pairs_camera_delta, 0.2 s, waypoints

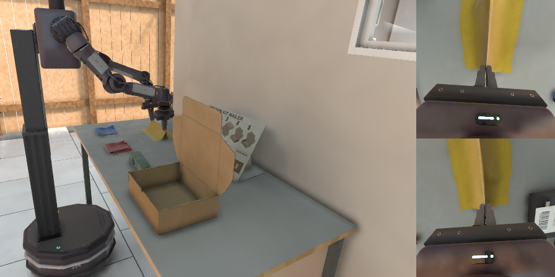R -271 -65 1835, -7 85 52, 86 -21 46, 2. L -377 -134 1997, 12 96 25, -86 22 -46, 3. Base. Camera 1461, 6 -94 -34

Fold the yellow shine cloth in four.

R: position x=+11 y=-17 z=+0 rotation rx=+2.7 ry=+0.8 rz=-1.7 grip=-2 | L: position x=+11 y=-18 z=+1 rotation rx=+0.3 ry=+0.9 rz=-2.5 grip=+3 | base forward=+0 left=+0 turn_left=+0.0
